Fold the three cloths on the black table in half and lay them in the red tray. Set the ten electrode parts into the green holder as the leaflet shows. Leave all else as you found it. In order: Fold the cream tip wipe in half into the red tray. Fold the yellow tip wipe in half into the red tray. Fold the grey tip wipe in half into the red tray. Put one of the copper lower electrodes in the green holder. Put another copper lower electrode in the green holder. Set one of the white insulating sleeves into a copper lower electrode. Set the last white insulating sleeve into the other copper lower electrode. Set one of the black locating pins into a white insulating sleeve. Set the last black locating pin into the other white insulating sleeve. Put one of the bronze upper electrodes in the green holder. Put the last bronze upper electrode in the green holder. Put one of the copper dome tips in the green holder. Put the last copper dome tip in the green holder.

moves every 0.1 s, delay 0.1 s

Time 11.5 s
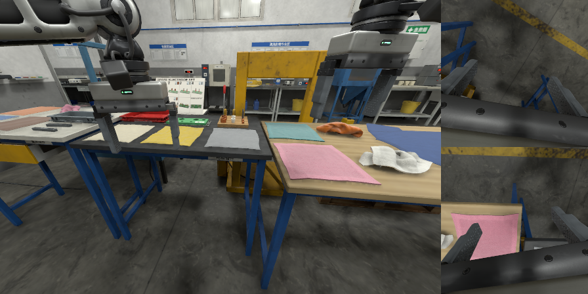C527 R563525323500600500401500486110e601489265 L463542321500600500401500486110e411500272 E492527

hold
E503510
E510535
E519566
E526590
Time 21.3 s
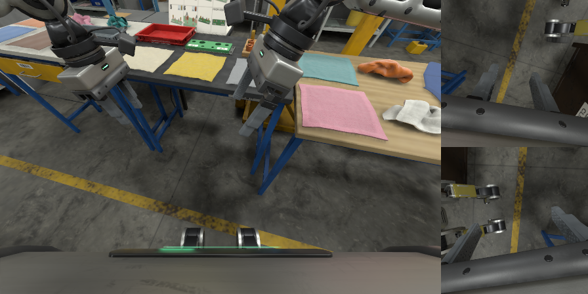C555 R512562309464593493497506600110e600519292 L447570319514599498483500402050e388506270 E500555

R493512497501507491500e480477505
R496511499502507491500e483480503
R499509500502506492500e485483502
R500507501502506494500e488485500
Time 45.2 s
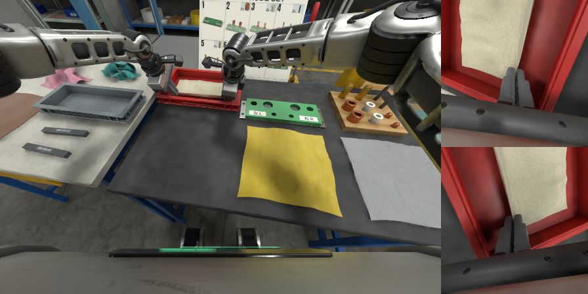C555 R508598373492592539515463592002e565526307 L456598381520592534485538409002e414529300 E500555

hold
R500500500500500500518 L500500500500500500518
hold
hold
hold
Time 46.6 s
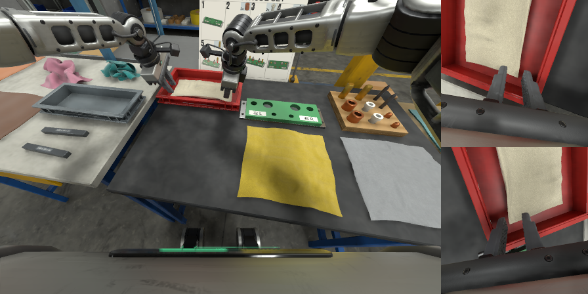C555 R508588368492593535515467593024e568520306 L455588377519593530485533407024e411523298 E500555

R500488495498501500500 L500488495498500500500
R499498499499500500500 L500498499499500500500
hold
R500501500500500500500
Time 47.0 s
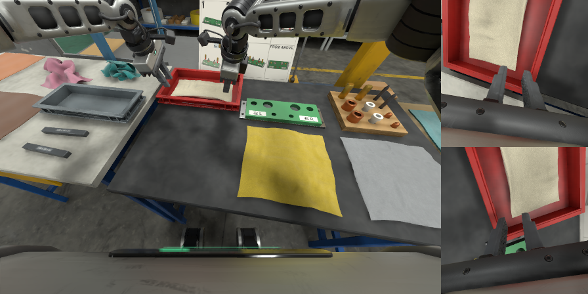C555 R507581366491594532515469594024e569517305 L455581374519594528485531406024e409520296 E500555

hold
R502499498500500500505e501495499 L501499498499500500505
R509493488498500500500 L509493488498500501500
R518486478496500501504 L518486477497500501504
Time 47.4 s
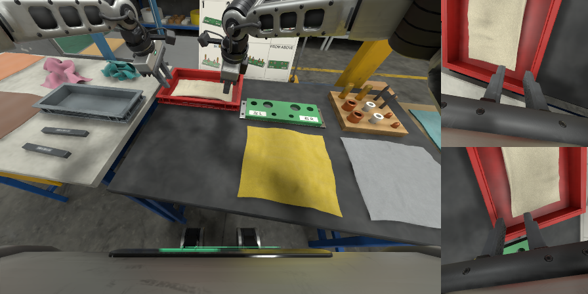C555 R508581365491594532515469594029e569516305 L455581373519594527485530406029e410520296 E500555

R523484472496500501500 L523484472496500501500e501482496
R524485471495500501503 L524485471495500500503
R525487471495500501500 L525487471495500501500
R526489471495500501504 L526490470495500501504
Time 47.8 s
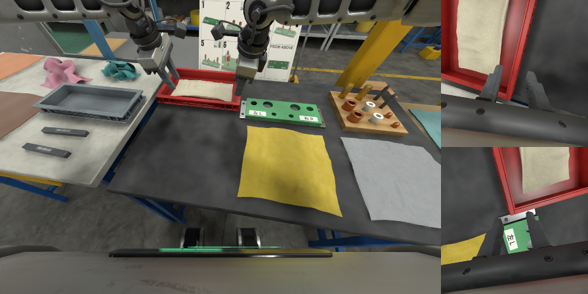C555 R518574353490596526516476596036e581511300 L465574361518596521484524404036e409513295 E500555

R527493470495500500500 L528492470495500501500
R528496470495500500500 L528495470495500500500
R529498469495500501500 L529498470496500500500
R530499469496500501503 L531500469496500501503
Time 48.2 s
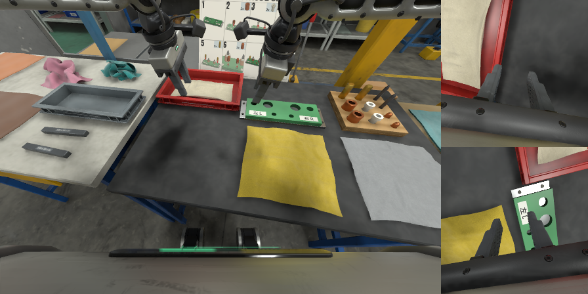C555 R530571339489597519516483597040e595509293 L477571348516598515484517403040e412509295 E500555

R531501469496500500500e530500475 L532500469496500501500
R532502468495500500500 L533501469496500500500
R533501468495500500500 L534501469496500500500e521493506
R535501468496500500503 L536502469496501500503e524492506
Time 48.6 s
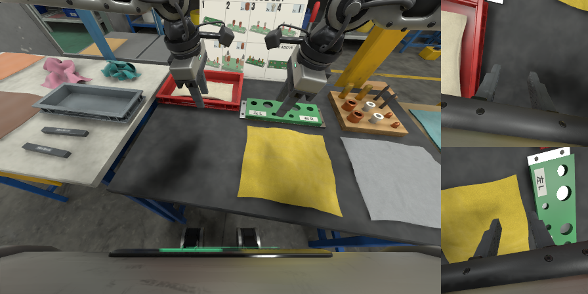C555 R546572324488598513516489598043e613511278 L494572333515598509484511402043e421505297 E500555

R536502467496500501500 L537502468496501500500e527493506
R536503467496500501500 L537502467496500501500
R537504466496500500500 L539503467496500501500
R539505466496500500504 L540505467496500500504
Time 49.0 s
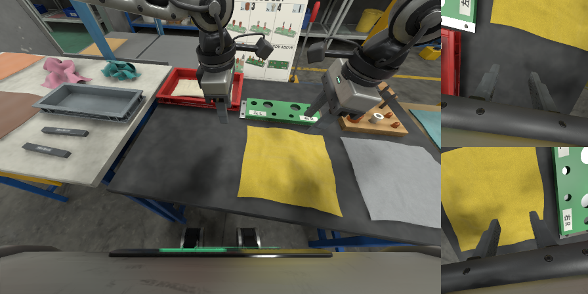C555 R559572311487599508516494599046e623516265 L508572320514599503484506401046e430503299 E500555

R540506466496500500500 L542506467496500500500
R538506468496500500500 L540506469496500500500
R524504480497500500500 L524504481
L507501494
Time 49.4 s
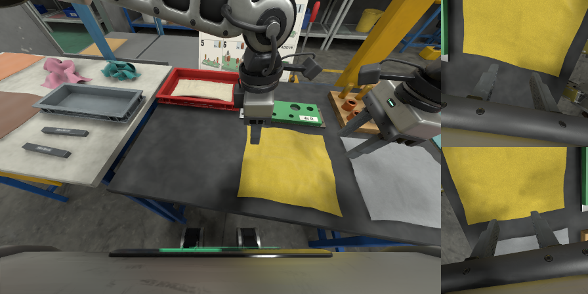C555 R576575297486599503516499599050e631529242 L525575306513599498484500401050e448503302 E500555

R500500501
hold
hold
R500500500 L500500500
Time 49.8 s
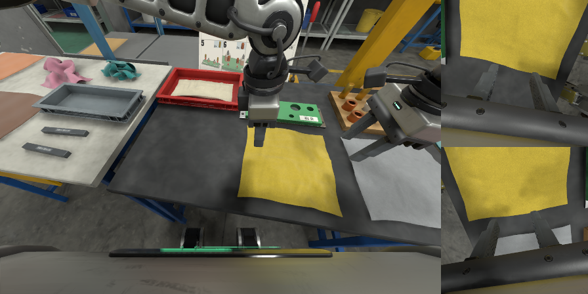C555 R576575297486599502516500599050e632529242 L525575306514599498484500401050e448503301 E500555

R500511499 L500511500
R500531499 L499531500e505510504
R501542499 L499543500
R501541498 L499541501
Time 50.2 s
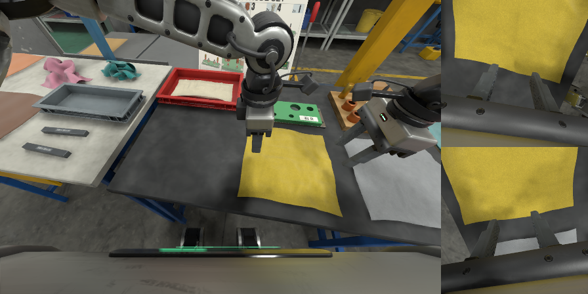C555 R576584296486599502516500599050e632530241 L525584306514599498484500401050e449505302 E500555

R500534498 L499534500
R500526499 L499526500
R500519500 L499519500
R500513499 L500513501
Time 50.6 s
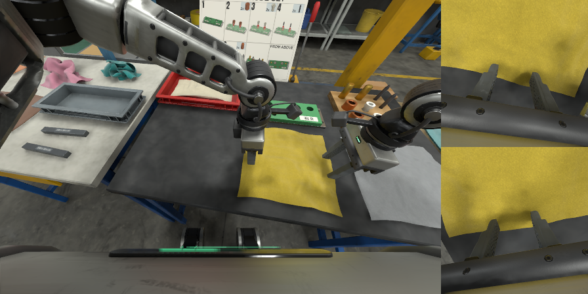C555 R576598296486599502516500599050e632532241 L525598306514599498484500401050e451512305 E500555

R500508500 L500508500
R500505500 L500505500
R500503500 L500503500
hold
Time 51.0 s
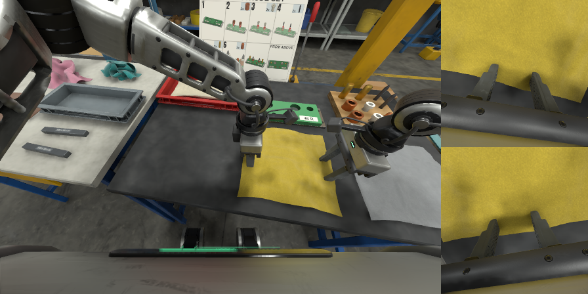C555 R576601296486599502516500599050e632532242 L525601306514599498484500401050e452515305 E500555

hold
hold
R500502500500500500494 L500502500500500500494
hold
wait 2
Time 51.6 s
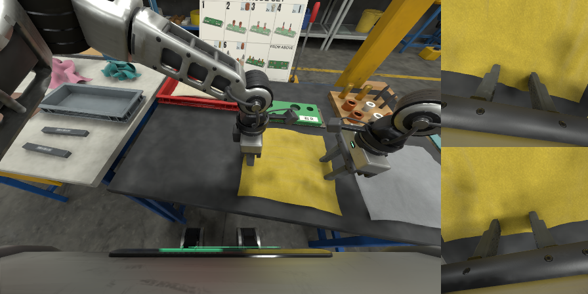C555 R576601296486599502516500599045e632532242 L525601306514599498484500401045e452515305 E500555

R500502501500500500494 L500502500500500500495
hold
hold
hold
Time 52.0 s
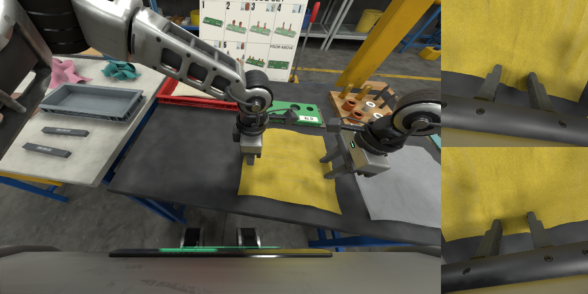C555 R576601296487599502516500599039e632532242 L525601306514599498484500401040e452515305 E500555

R500502500500500500495 L500502501500500500494
hold
hold
hold
R500502501500500500494 L500502501500500500495
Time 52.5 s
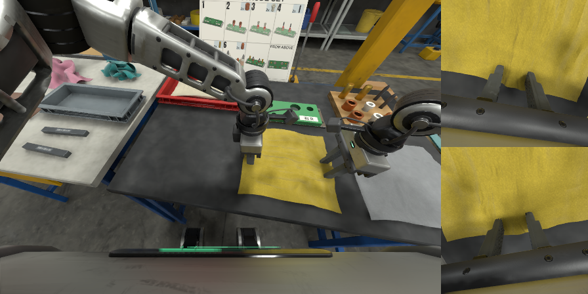C555 R576601296487599502516500599035e632532242 L525601306514599498484500401035e452515305 E500555

hold
hold
hold
R500502500500500501495 L499502501500500500494
hold
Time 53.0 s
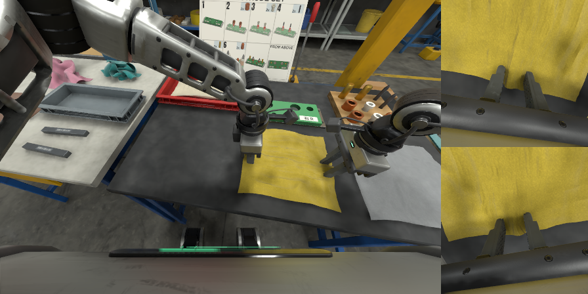C555 R576601296487599502516500599025e632532243 L525601306514599498484500401024e452515305 E500555

hold
hold
R500502500500500500494 L499502500500500501495
hold
hold
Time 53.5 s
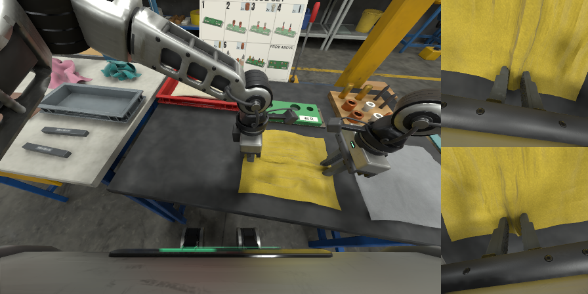C555 R576601296486599502516500599019e632532242 L525601306514599498484500401020e452515305 E500555

hold
R500502500500500500495 L500502500500500500495
hold
hold
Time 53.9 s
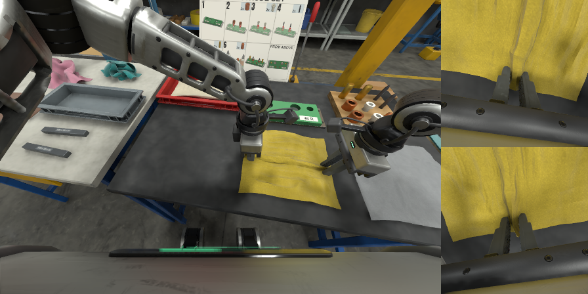C555 R576601296486599502516500599015e632532242 L525601307514599498484501401015e452515305 E500555

L499502499
R501502501500500500493 L499502499499500501493
R501502501500500500493 L499502499499500501493
R500502500500500500495 L499502499499500500495
hold
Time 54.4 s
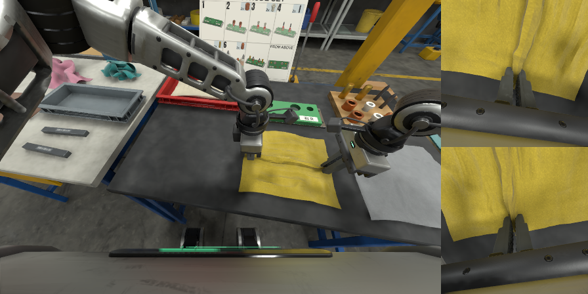C555 R576601296486599502516500599006e632532242 L525601307514599498484500401002e452515305 E500555

L499502499500500501500
hold
hold
hold
R501490500 L499491499
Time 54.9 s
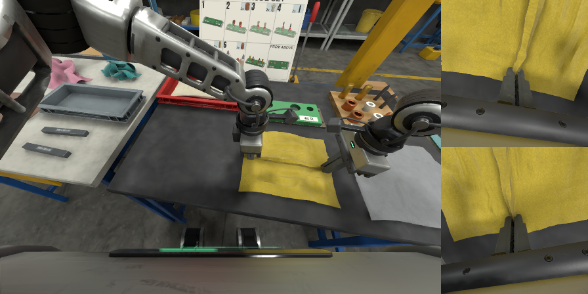C555 R576601296486599503516500599002e632532242 L525601306514599498484501401002e452515305 E500555

R500478500 L499479499
R500472500 L500471500
R500471500 L500471501
R499469502501500500500 L499470502502500500500
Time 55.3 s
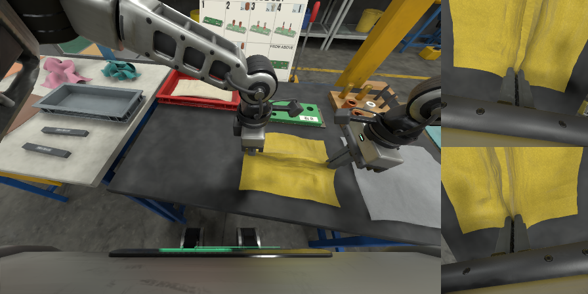C555 R576593296486599503516500599002e632532241 L525593306514599498484500401002e451511304 E500555

R497467504503500499500 L497467503504500499500
R495465506505500499500 L494465505504500499500e489477491
R492465509505500499500 L492464507504500500500
R491466511504500499500 L490466508504500500500
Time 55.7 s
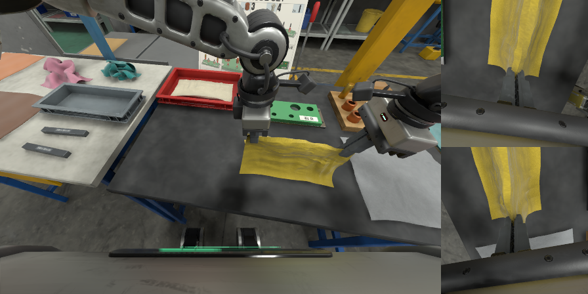C555 R575576298487599508516494599002e632529243 L523577308515599503484506401002e445500300 E500555

R489469513504500499500 L488469509505500499500
R488475514505500500500 L487475510505500499500
R487481513505500500500e494484515 L487481510505500499500
R485488514505500499500 L485488512505500500500
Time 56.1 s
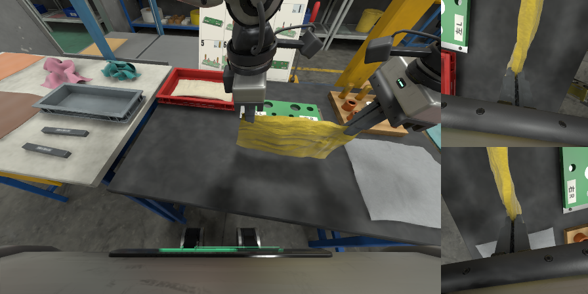C555 R570565302488598513516489598002e630525248 L518565311516598509484512402002e440496297 E500555

R482492516506500499500 L482492513505500500500
R478495518506500499500 L477495516506500499500
R473495519506500499500 L473495517506500499500
R468495520506500499500 L469495519506500499500
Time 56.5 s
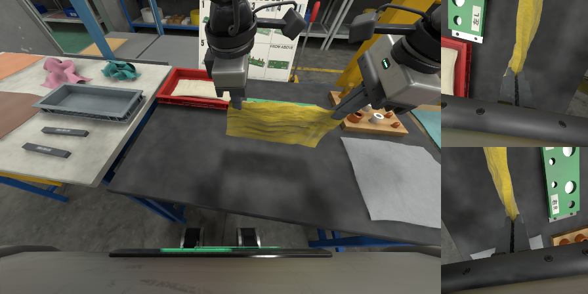C555 R563561309490597521516480597002e627518257 L510561317517597517484520403002e431494295 E500555

R466495521507500499500 L466495521506500499500
R464495523507500500500 L463496523506500499500e468503488
R462496524506500500500 L462496525507500500500
R462496525506500499500 L462496526507500500500
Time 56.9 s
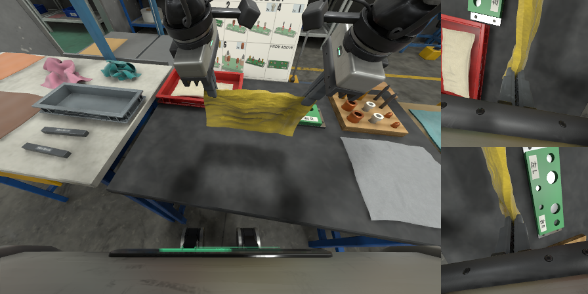C555 R548559319491595530515471595002e618510271 L496559326519595526485528405002e417495291 E500555

R462496526507500499500e467485530 L462497526506500499500
R462497527507500499500e466486527 L462497528506500499500
R464497528507500499500e465489524 L463497529506499499500
R467498529506500500500e467493521 L467497530506499499500
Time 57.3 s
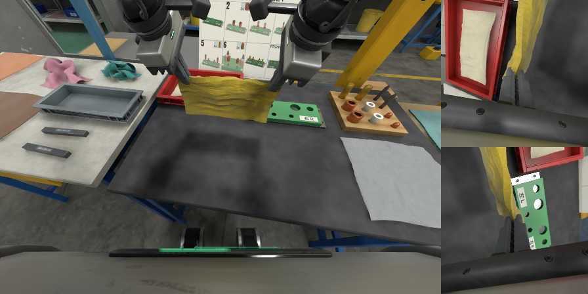C555 R531557330493592539515462591002e603504285 L479557338520592534485538409002e405500285 E500555

R470498529506500500500 L470498531507500499500
R474498530507500499500 L473498531507500500500
R478498531507500499500 L477498531506500499500
R484498531507500499500 L484498532506500499500
